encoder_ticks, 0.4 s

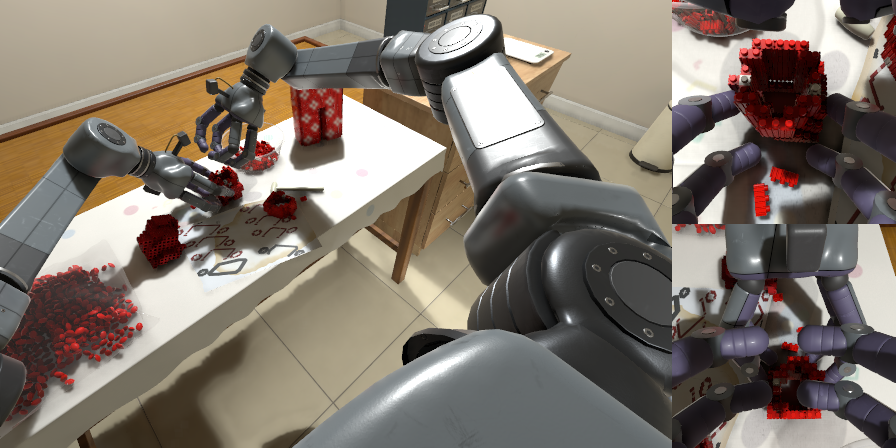R joints 97 49 -123 56 -22 75 167, 742 -267 842, 1 71 -70, 100 -1 1, 18, tips 22 -19 156, 22 19 156, -22 18 156, -22 -19 156. L joints 73 -8 -76 23 -76 63 -160, 753 -247 751, 1 -62 -79, -100 -2 0, 59, tips 22 38 176, 22 -40 177, -22 -28 174, -22 28 174. Torso joints 487. Camera 108 -54 1307, 49 -45 -75, -68 -73 0
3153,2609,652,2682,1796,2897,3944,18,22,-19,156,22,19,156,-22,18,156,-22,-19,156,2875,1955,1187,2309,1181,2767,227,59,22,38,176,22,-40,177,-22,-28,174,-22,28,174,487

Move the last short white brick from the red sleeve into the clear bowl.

3129,2613,662,2696,1814,2891,3931,18,22,-18,156,22,19,156,-22,19,156,-22,-19,156,2875,1955,1187,2308,1181,2767,227,45,22,31,175,23,-27,175,-22,-27,174,-22,28,174,487
